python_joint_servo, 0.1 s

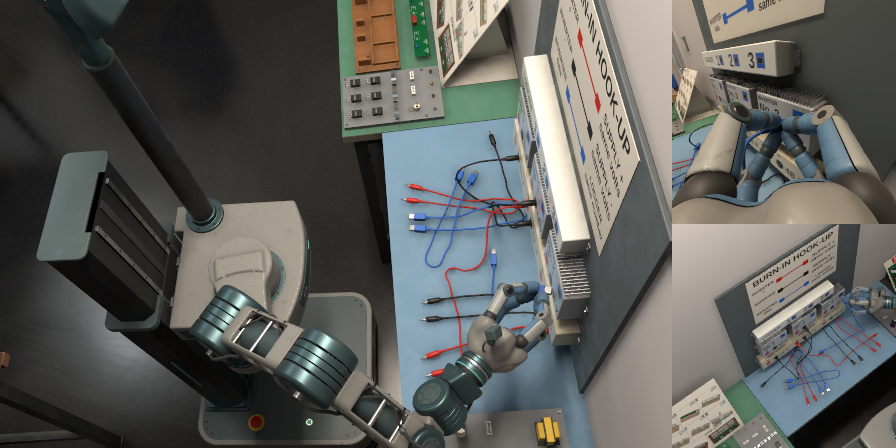R joints 81 -48 51 92 -83 -7 85, 630 -119 237, 68 73 -2, 49 -48 -73, 8, tips 0 -19 154, 11 0 151, 0 8 150, -15 0 153. Torso joints 527. Base. Camera 469 -579 1377, -15 48 -87, 99 3 -16
arm.servo_j([1.413, -0.844, 0.882, 1.606, -1.444, -0.127, 1.477])
arm.gripper.move(0.008)
arm.move_thumb(0.000, -0.019, 0.154)
arm.move_index(0.011, 0.000, 0.151)
arm.move_middle(0.000, 0.008, 0.150)
arm.move_ring(-0.015, 0.000, 0.153)
torso.move(0.527)
base.move(0.000, 0.000, 0.000)

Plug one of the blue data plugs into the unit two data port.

arm.servo_j([1.413, -0.845, 0.882, 1.607, -1.443, -0.127, 1.477])
arm.gripper.move(0.000)
arm.move_thumb(0.000, -0.003, 0.146)
arm.move_index(-0.007, 0.000, 0.139)
arm.move_middle(0.000, -0.008, 0.140)
arm.move_ring(0.007, 0.000, 0.139)
